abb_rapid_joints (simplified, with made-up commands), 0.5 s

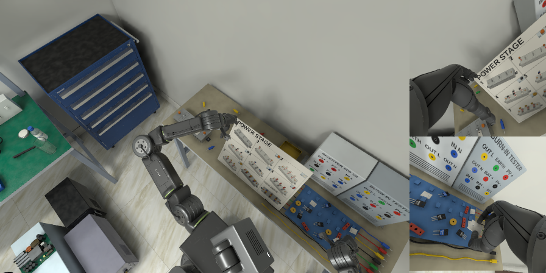R joints 118 82 -118 140 56 -80 82, 415 -302 147, 0 0 -100, 94 -35 0, 10, tips 14 23 90, 15 55 92, 6 37 54, -9 36 48, -18 35 44. L joints 144 78 -115 119 89 -81 40, 448 328 313, 0 0 -100, -100 0 0, 81, tips 13 10 103, 18 -89 104, 3 -90 105, -11 -90 102, -24 -88 86. Torso joints 678. Base. Camera 43 11 1211, 30 37 -88, 69 -72 -7
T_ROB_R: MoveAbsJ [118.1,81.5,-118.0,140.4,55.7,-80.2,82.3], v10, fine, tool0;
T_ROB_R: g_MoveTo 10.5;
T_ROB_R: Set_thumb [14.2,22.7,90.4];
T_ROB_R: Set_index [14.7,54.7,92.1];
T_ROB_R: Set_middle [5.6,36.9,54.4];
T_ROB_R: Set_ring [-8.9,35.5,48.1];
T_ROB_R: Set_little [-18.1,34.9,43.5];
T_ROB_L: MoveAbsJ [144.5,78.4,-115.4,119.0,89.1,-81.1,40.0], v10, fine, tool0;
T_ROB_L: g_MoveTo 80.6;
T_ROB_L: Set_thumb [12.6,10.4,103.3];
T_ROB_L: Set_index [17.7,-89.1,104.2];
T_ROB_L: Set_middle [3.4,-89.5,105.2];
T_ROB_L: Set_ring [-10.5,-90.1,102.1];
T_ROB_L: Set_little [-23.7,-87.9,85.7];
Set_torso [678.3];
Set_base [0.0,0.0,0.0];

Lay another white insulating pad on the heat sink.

T_ROB_R: MoveAbsJ [118.1,81.3,-117.9,140.5,55.8,-80.4,82.6], v100, fine, tool0;
T_ROB_R: g_MoveTo 0.0;
T_ROB_R: Set_thumb [15.1,26.3,88.5];
T_ROB_R: Set_index [15.7,48.8,89.7];
T_ROB_R: Set_middle [5.6,36.9,54.3];
T_ROB_R: Set_ring [-9.0,35.7,47.9];
T_ROB_R: Set_little [-17.7,34.5,43.8];
T_ROB_L: MoveAbsJ [144.5,78.5,-115.4,119.0,89.1,-81.1,39.8], v100, fine, tool0;
Set_base [-3.0,48.1,-0.8];
